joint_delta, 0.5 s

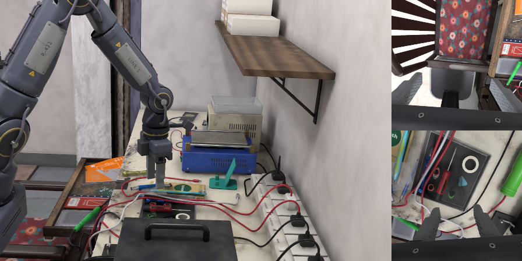R joints 34 16 -33 110 0 38 0, 220 -538 127, 0 -1 -100, -90 -43 0, 53. L joints -24 37 17 83 -27 76 49, 445 -13 294, 0 0 -100, 0 -100 0, 110. Torso joints 519. Camera -858 -594 651, 94 -4 -33, -2 -100 5

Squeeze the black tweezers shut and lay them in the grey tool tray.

R441446482538442519570507 L500500500499500500500500
